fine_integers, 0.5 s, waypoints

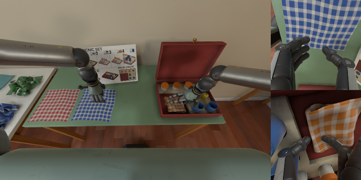R 467 -350 32, 1 17 -98, 6 98 17, 26, tips 0 -22 145, 23 103 128, 0 21 146, -23 103 129. L 465 227 113, -1 0 -100, 100 0 -1, 30, tips 0 25 145, 23 -22 146, 0 -23 147, -23 -23 147. Base. Head 0 54. Camera 128 -1 668, 58 0 -81, 0 -100 0
46699,-34992,3152,945,31228,2716,2591,0,-2241,14474,2303,10339,12848,0,2120,14646,-2303,10261,12894,46451,22704,11284,-22128,-22235,67,3004,0,2463,14466,2303,-2248,14631,0,-2311,14668,-2303,-2301,14680,0,0,0,-10,9483

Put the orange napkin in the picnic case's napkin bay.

46690,-35620,3649,950,31246,2585,2653,0,-2265,14473,2303,10229,12954,0,2106,14630,-2303,10220,12931,46441,22704,11290,-22135,-22243,82,3069,0,2472,14458,2303,-2237,14641,0,-2380,14665,-2303,-2256,14671,-11,15,3,-5,9482
